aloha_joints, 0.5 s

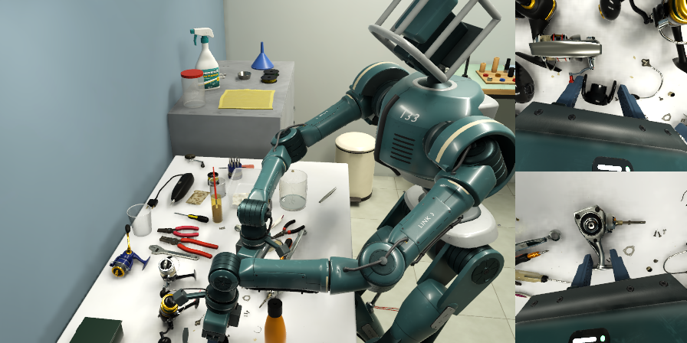R joints 67 -4 -82 57 -114 85 -84, 497 60 770, 0 0 -100, 58 81 -1, 32. L joints 60 22 -53 50 -126 79 -2, 632 235 771, 17 -5 -98, -37 -93 -1, 64. Torso joints 355. Base. Camera 691 967 1609, -19 -85 -49, -97 23 -2
[1.045, 0.385, -0.932, 0.878, -2.206, 1.378, -0.036, 0.58, 1.170, -0.066, -1.436, 0.994, -1.991, 1.489, -1.465, 0.29, 0.355, 0.000, 0.000, 0.000]

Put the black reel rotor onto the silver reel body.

[1.041, 0.380, -0.934, 0.865, -2.208, 1.365, -0.040, 0.58, 1.168, -0.067, -1.437, 0.993, -1.992, 1.486, -1.466, 0.29, 0.355, 0.000, 0.000, 0.000]
